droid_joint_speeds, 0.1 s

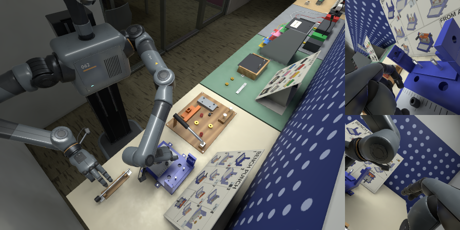R joints -18 89 -23 136 -28 -36 103, 479 -245 139, 49 8 -87, 86 13 50, 96, tips 17 -13 122, 29 106 123, 6 107 125, -13 40 67. L joints 82 11 -86 52 -124 109 -59, 569 26 52, -8 23 -97, -38 -90 -19, 24, tips 17 -18 107, 26 -74 109, 6 -44 75, -13 -41 67. Torso joints 672. Base. Camera 821 -183 874, -44 40 -80, 64 77 4

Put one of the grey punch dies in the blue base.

[0.00, 0.01, 0.01, 0.00, 0.01, 0.01, 0.00, 0.00, 0.000, 0.000, 0.000, 0.000, 0.000, 0.000, 0.000, 0.000, 0.000, 0.000, 0.000, 0.000, 0.12, 0.16, -0.17, 0.30, 0.33, -0.10, 0.86, 0.75, 0.000, 0.000, 0.000, 0.000, 0.000, 0.000, 0.000, 0.000, 0.000, 0.000, 0.000, 0.000, -0.003, 0.000, 0.000, 0.00]
